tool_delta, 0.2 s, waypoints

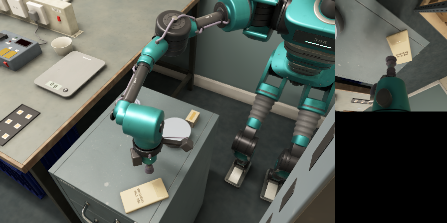R -55 626 363, -3 100 -3, 28 -2 -96, 40. Camera 700, -1 74 67, 100 1 0

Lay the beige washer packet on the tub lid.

R478528537500500500500
